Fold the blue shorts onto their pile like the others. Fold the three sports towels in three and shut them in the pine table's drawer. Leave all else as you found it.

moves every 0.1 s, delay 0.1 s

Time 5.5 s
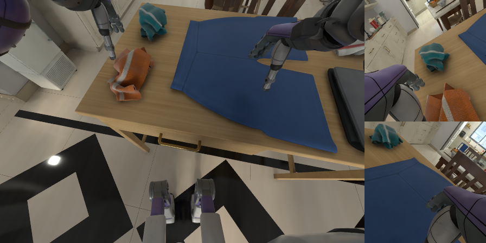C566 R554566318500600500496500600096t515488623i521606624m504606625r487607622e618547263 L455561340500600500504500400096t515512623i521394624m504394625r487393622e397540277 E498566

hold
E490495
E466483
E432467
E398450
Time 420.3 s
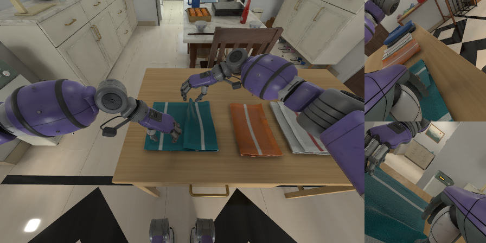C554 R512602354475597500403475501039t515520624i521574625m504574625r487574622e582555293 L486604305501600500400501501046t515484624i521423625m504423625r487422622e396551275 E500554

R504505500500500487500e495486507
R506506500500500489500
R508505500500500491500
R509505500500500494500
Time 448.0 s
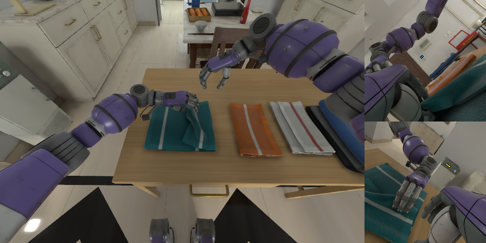C554 R532587357492600500400492502042t515519624i522576625m504575625r487577621e588543294 L513607341567574510426566510016t515469624i521438625m504437625r487438622e426578280 E500554

R485508499500500498500 L506497497t500506500i500495500m500495500r500495500
R485509499500499498500r500499500 L506498496t500502500i500499500m500499500r500499500
R486509499500499498500i500499500 L506498496t500508500i500492500m500492500r500493500
R488509499i501500500 L505498496t500501500i500499500m500499500r500499500
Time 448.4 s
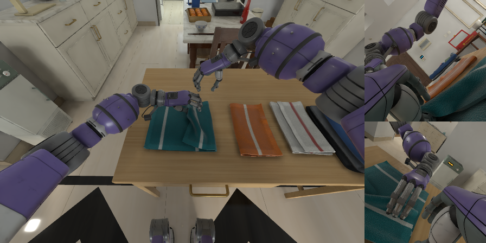C554 R525590357495600500400495501043t515518624i521576625m504575625r487576621e585544295 L516606340567574510426566510028t515475624i521432625m504432625r487431622e426579280 E500554

R489510499500500499500t500505500i500498500m500498500 L505498495t500506500i500494500m500494500r500494500e497498500
R489511498500500498500t500501500i500499500m500499500r500499500 L505499493t500501500i500499500m500499500r500498500
R490512499t500505500i500497500m500498500 L505499492t500505500i500495500m500495500r500495500
R490512499500500499500t500499500i501500500m500499500 L505499491t500501500i500499500m500499500r500499500
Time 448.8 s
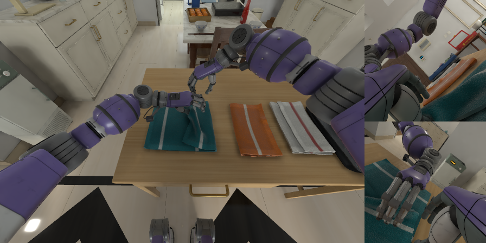C554 R521595357497600500400497501039t515521624i521575625m504574625r487576621e582546296 L518605338567574510426566510038t515480625i521427626m504427625r487426622e425578280 E500554

R491513499500500499500i501500500m500501500 L505499491t500504500i500496500m500496500r500497500
R493513498500500498500i500501500m500501500 L504499490t500502500i500499500m500499500
R494512498 L503500491t500503500i500497500m500498500r501497500
R496508499 L503500494m500499500
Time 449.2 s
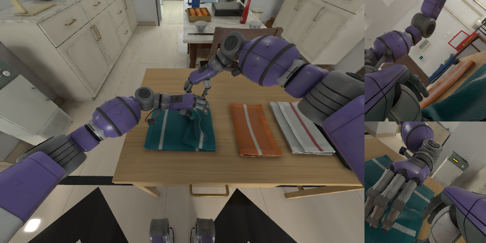C554 R517600356499600499400499501039t515520624i522574625m504574625r487575621e579548297 L520605334567574510426566510044t515483625i521424626m504423625r487423622e424579279 E500554

R498505500 L502500497i500499500r500499500
Re500497501
hold
hold
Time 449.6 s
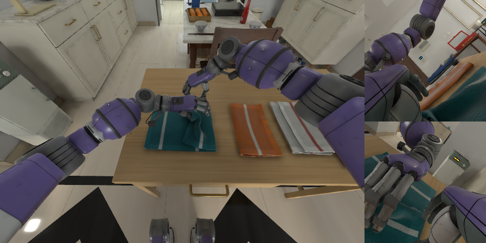C554 R516602356500600500400500501040t515520624i521574625m504575625r487575621e578549297 L520605333567574510426566510047t515484625i521422626m504423625r487422622e423580278 E500554

R499502498
R499504497
R498507495
R498508495501500500500
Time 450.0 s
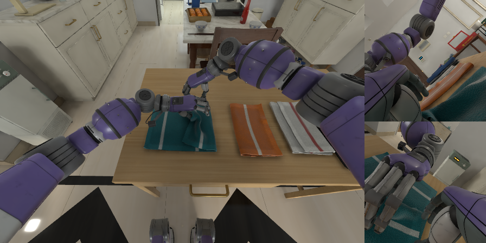C554 R516603355500600500400500501040t515520624i521574625m504575625r487575621e579548297 L520605333567574510426566510047t515484625i521422626m504423625r487422622e423580278 E500554

R499510495
R500510496
R500511498
R501511499
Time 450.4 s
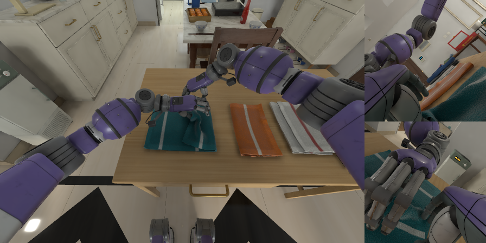C554 R516607353500600500400500501040t515520624i521574625m504575625r487575621e580551296 L520605333567574510426566510047t515484625i521422626m504423625r487422622e423580278 E500554

R501510499
R501506500
R500503500
hold
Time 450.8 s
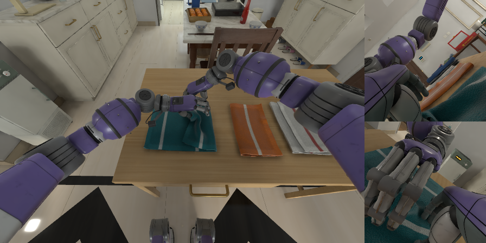C554 R516610353500600500400500501040t515520624i521574625m504575625r487575621e579552295 L520605333567574510426566510047t515484625i521422626m504423625r487422622e423580278 E500554

hold
hold
L499497498t500501500i500499500m500499500r500499500
L497494497t500502500i500498500m500497500r500498500
Rt499499501 L496493495i500497500
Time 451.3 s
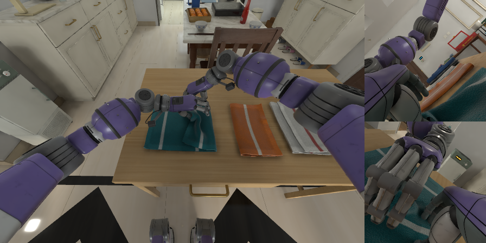C554 R516611353500600500400500501040t515520624i521574625m504574625r487575621e579553295 L520604332567574510426566510047t514485625i521422626m504422625r487421622e423579278 E500554

L495493492t501502500i500498500r500498500
L496496490
L497498488
L497500487
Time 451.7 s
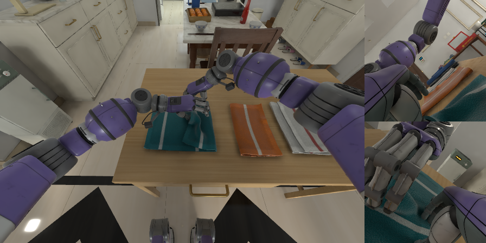C554 R516610353500600500400500501040t515519625i521574625m504574625r487575621e579553295 L518602329567574510426566510052t515486625i521420626m504420625r487419622e419579276 E500554

Ri500499501 L498499485e489498493
Rt500499500 L498500485e488498493
L498500485
L497501486
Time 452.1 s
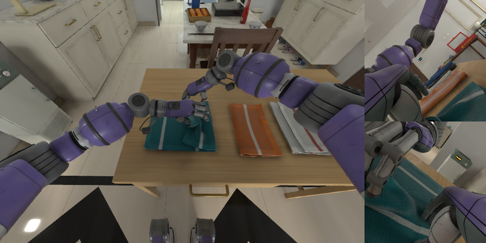C554 R516610353500600500400500501040t515519625i521574626m504574625r487575621e579552295 L518601323567574510426566510052t515487625i521420626m504420625r487419622e415578273 E500554

L498500486
Rt500500499i500500499 L498500486
L499501486
Ri500501499 L498502486
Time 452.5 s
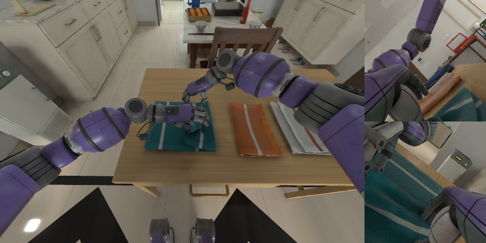C554 R516610353500600500400500501040t515519624i521574626m504574625r487575621e580553295 L517601317567574510426566510052t515487625i521420626m504420625r487419622e412579270 E500554

L499502486
Rm499499500 L498501486t500499500
L498502486r500502500
L497503487t500494500i500503500m500502500r500506500
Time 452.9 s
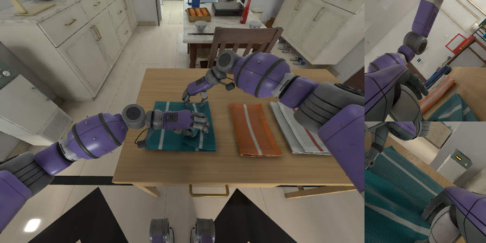C554 R516610353500600500400500501040t515519624i521574625m504574625r487575621e579553295 L516602312567574510426566510052t515487625i521420626m504420625r487419622e409579267 E500554

L498504488t500498500r500502500
Rt501500501m501500501 L498503489t501492499i500505499m500503499r500505500
L498502493t500501500i500501500m500501500r500499500
Ri499500501 Li500499500
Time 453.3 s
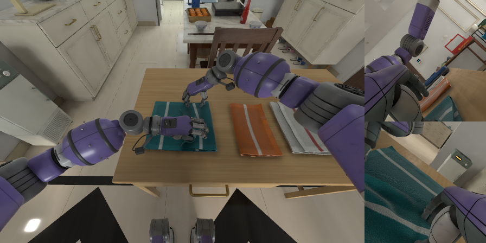C554 R516610353500600500400500501040t515519624i521574625m504574626r487575621e580553295 L515603307567574510426566510043t515481624i521424625m504422625r487424622e407579264 E500554

hold
L500500500
Rm500501499
Rt500499500
Ri501500500 L500500498e497496501
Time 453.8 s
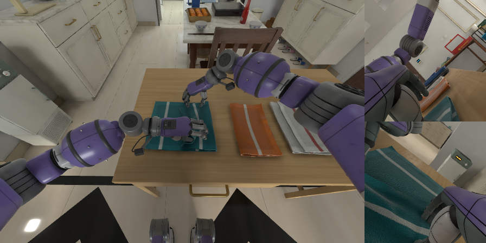C554 R516610353500600500400500501039t515519625i520574626m504574625r487575621e580553295 L515603306567574510426566510047t515484625i521422625m504422625r487422622e406579263 E500554

L500500495
L500500492
L501501489
Rt500500499i500501499 L501500489t501500500
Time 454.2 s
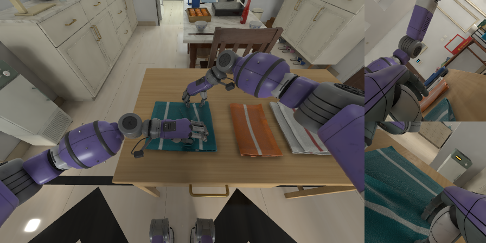C554 R516610353500600500400500501040t515519625i521574626m504574625r487575621e579553295 L515604304567574510426566510047t514484625i521422625m504422625r487422622e405578263 E500554

L500500489
L500500489
Rm500500501 L500500489
Rt500503500i500499500r500495500 L500500488
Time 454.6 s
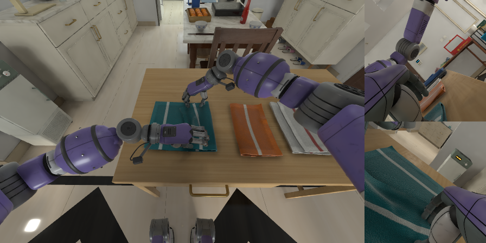C554 R516611353500600500400500501040t515519624i521575625m504574625r487575621e579553295 L515604299567574510426566510047t515484625i521422625m504422625r487422622e403578261 E500554

Rt501510499i500495500m500498500 L499500488
Rt501516497i500492499m500496498 L499500489
Rt501512498m500496499r500497500 L499500489
Rt500505500r500497500 L499500489
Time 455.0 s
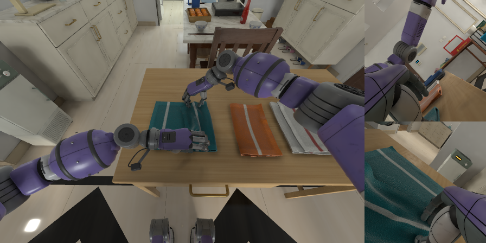C554 R516611353500600500400500501025t516530622i521570624m504572624r487570621e579553295 L515604295567574510426566510047t515484625i521422625m504422625r487422622e402578258 E500554

Rt500498501i500499500m500498500r500496500 L499500490
Rt499496502i500500501m500499501 L499500491
Rt499496501m500499501r500497500 L499501494
L500500497
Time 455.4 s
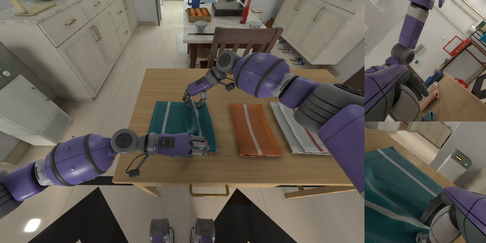C554 R516611353500600500400500501023t516530623i521568625m504570625r487566621e579553295 L514604290567574510426566510047t515484625i521422625m504422625r487422622e400577256 E500554

Rm500498500r500497500 L500500499
hold
Rt500498501
Lt500501500i500499500m500499500r500499500
R500499500500500499500t500497500i500501500m500501500r500502500 L498499501
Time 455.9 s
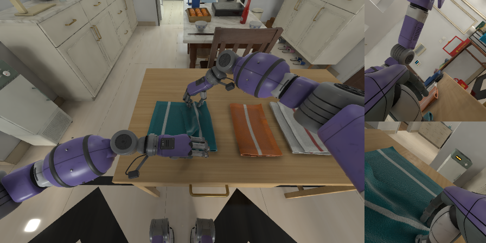C554 R516610353500600500400500501025t515528624i521567625m504568625r488563621e579553295 L514604290567574510426566510047t515484625i521422625m504422625r487422622e400577256 E500554

R500498500t500497500i500502500m500502500r500506500 L495498502t500503500i500498500m500498500r500497500
R499496500500500498500t500494500i500505500m500505500r500510500 L492497504t500502500i500498500
R499495500t500496500i500503500m500503500r500507500 L491496506t500502500i500498500m500498500r500497500
R498494500500499498500t500495500i500505500m500504500r500506500 L491497507t500502500i500497500m500497500r500497500
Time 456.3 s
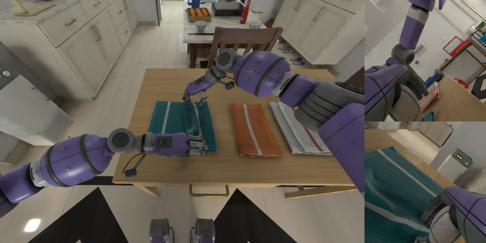C554 R516609353502600501400502501032t515524624i521571625m504571625r487570621e579552295 L512603291567574510426566510051t515486625i521420625m504420625r487420622e399577255 E500554

R498496500499500498500i500503500 L493498508t500502500e497495503
R497496499500500496500t500497500m500502500r500503500 L496499509t500503500i500497500m500497500r500497500e499496505
R495497497500500495500t500497500i500502500m500502500r500502500 L498499511e501499505
R493497495500500494500 L499499512t500503500i500497500m500498500r500497500e503501504
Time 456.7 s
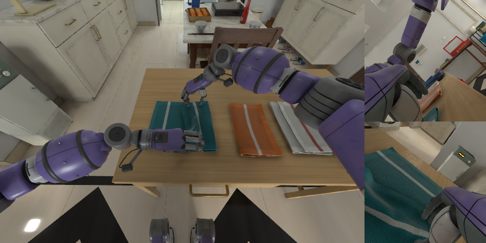C554 R515607353506600500400506500039t515520624i521574625m504574625r487575621e578550296 L509602294567574510426566510057t515489625i521417625m504417625r487416622e398575256 E500554

R492498493500500495500i500502500m500502500r500502500 L499499512m500498500e504502504
R492498493500500494500 L499499512t500503500i500497500m500497500r500498500
R493500494500500495500 L499500510r500498500
R495503496500500496500 L500503509t500503500i500497500m500497500r500497500
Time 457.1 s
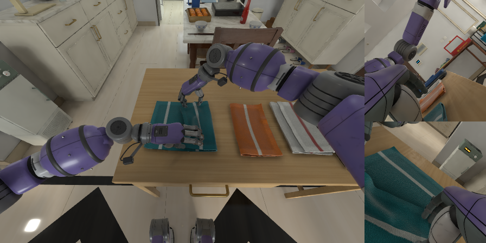C554 R512607350514599500401514500043t515518624i521576625m504576625r487577621e577548298 L509602299567574510426566510062t515492625i521414625m504414625r487414622e399576257 E500554

R498507497 L501506507t500503500
R499508498 L501507504m500498500
R500507499 L501506502
L500504501
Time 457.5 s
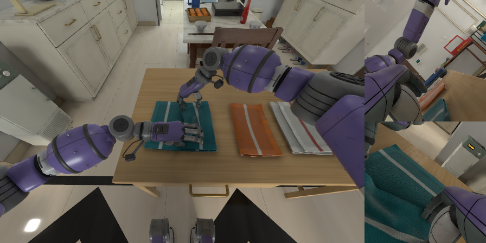C554 R511609349516599500401516501043t515518624i521576625m504576625r487577621e576548298 L509604302567574510426566510067t515494625i521412625m504412625r487411622e401577258 E500554

R500502500
L500501500
Lt500502500
Ri500500501
R500501501
R500501502
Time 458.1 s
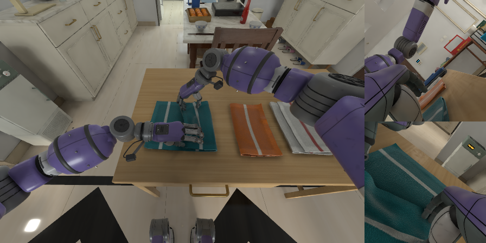C554 R511610349516599500401516501043t515518624i521576625m504576625r487577621e576549298 L509604302567574510426566510067t515494625i521412625m504411625r487411622e401578258 E500554

R500501504 Lt500503499
R500501506
R500501507500500500500
R500501506
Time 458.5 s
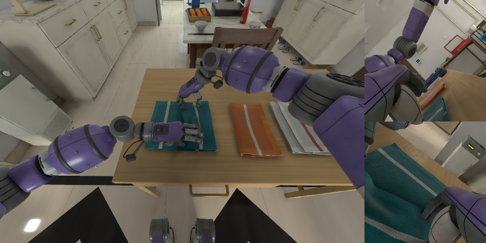C554 R511610350516599500401516500043t515518624i521575626m504576625r487577621e574549298 L509604302567574510426566510067t515494624i521412625m504411625r487411622e401578258 E500554

R500501506i499501500m500501501 Lt501503500
R500501506
R501501507i499502500
R501501507
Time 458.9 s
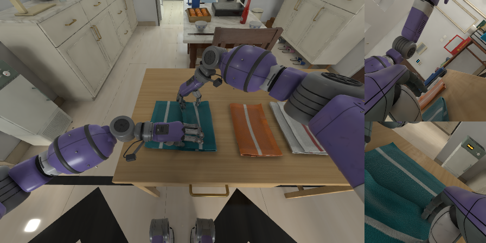C554 R511610352516599500401516500043t515518624i521575626m504576626r487577621e572549299 L509604302567574510426566510068t514495624i521412625m504411625r487411622e401578258 E500554

R501501508m499501500 Lt502502501
R500501507500500500500
R500501507i500501499 Lt503502501
R500501507
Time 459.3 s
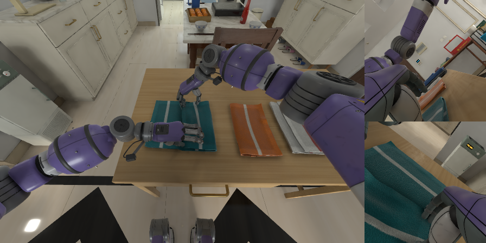C554 R511610355515599500401515500043t515518624i521576626m504576625r487577621e570549300 L509604302567574510426566510068t514495625i521412625m504411625r487411622e401578258 E500554

R500501506 Lt503503500
R500501504 L500501500500500500500
Lt503503499
hold
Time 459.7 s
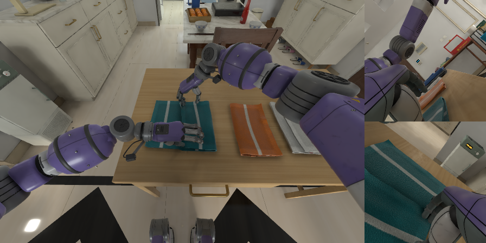C554 R511610357515599500401515500043t515518624i521577625m504576625r487577621e568549300 L509604302567574510426566510068t514495625i521412625m504411625r487411622e401578258 E500554

Ri500500501
Rm500501500
R500500501 L500499500t502500500i500501500r500502500
R499494501e502493500 L499494500t501500500m500501500r500501500
R498488500t500499500m500502500 L497488501499500501500t501498500i500502500m500502500r500502500
R494486500500500501500 L492488502498499506500t500494500i500503500r500505500
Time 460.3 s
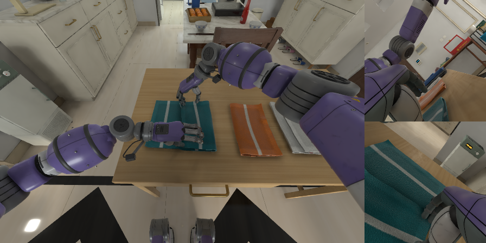C554 R511609357515599500401515500043t515518624i521576626m504576625r487577621e568548300 L509603302567574510426566510068t516495624i521412625m504411625r487412622e401577258 E500554

R489489499500500502500m500501500 L487492502497499511500t499497500i500502500m500502500r500502500
R484492500500501503500m500499500 L481496504495499514500t499494500i500503500m500502500r500505500
R480494500500501503500m500499500r500501500 L478497505495499515500t500487500i500508500m500505500r500505500e487470512
R477495500500500503500 L475497506495499515500t500499500i500501500m500501500r500501500e488470510
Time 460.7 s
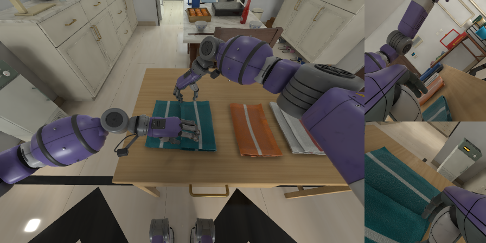C554 R507604357513599500401513501045t515517624i521577626m504578625r487577621e567546301 L504600303557582507418556507061t515490624i521415625m504414625r487416622e396569262 E500554

R474496500500500503500t500499500 L473497507495499515500t500493500i500505500m500503500r501500500
R473497500500500503500 L472498506495499515500t500505500i500499500
R473499500500500503500 L472499506495499515500t500501500i500501500m500503500r500501500
R472500500501500503500 L474501504497499515500t500503500m500503500
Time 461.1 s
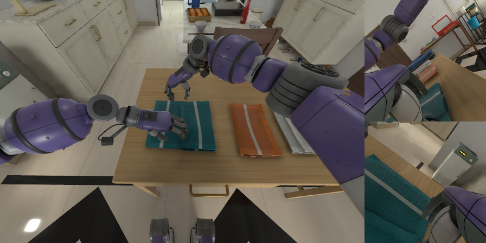C554 R496603357509600499400509501045t515517624i521577626m504577625r487578621e561546302 L492600305538592502408538502050t515484624i521420625m504417625r488418622e392558265 E500554

R470501499501500503500i500501500m500501500 L474503504499499516500t500499500i500502500m500503500r500503500
R468501499500500503500 L474505503500500515500t500496500m500501500
R468502499500500503500 L474507503500500514500t500489499i500506499m500502499r500503500
R473502500500500503500e478499500 L479507502500500512500t500497500i500502500m500502500
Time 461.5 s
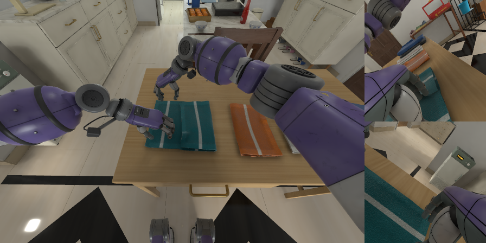C554 R484603356505600500400505501046t515516624i521577626m504577625r487578621e552547303 L481601307517598500402517500049t515485624i521421625m504420625r488420622e390552265 E500554

R480502500 L485505502500500509500t500502500
R490500500 L492502501500501505500
Li500499500
R500500500
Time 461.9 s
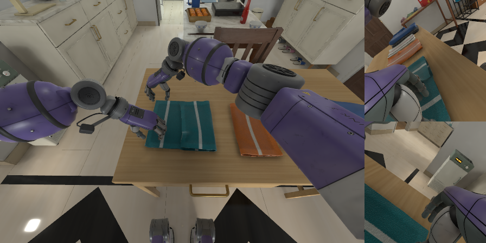C554 R476603356502600500400502501046t515516624i521578626m504578625r487578621e544547303 L474603307505600500400505500045t515483624i521423625m504422625r487422622e389550265 E500554

hold
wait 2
R499503501i500499500m500499500 L498503501500499500500t500499500i500501500m500501500
R497506502t500501500i500498500m500498500r500499500 L497506502500498500500t500498500i500502500m500502500r500502500
R496510502500500501500t501505500i500496500 L495510502500497500500t500494500i500503500
